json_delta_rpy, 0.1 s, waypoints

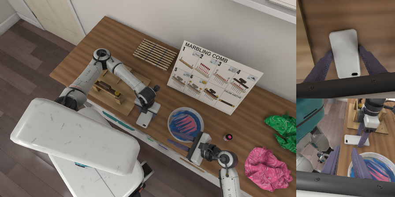R 335 -113 158, -25 78 -58, 95 31 0, 34. L 354 92 13, -1 0 -100, 38 -93 0, 76. Base. Camera 145 -154 993, 26 29 -92, 75 -66 0

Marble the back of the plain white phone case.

{"right": {"rotation": {"roll": 0.2, "pitch": 0.2, "yaw": 0.7}}, "left": {"position": {"x": 0.1, "y": 0.5, "z": 0.5}, "rotation": {"roll": -0.2, "pitch": -0.1, "yaw": -0.1}, "grip": 0.56}, "base": {"forward": 0.0, "left": 0.0, "turn_left": -0.1}}
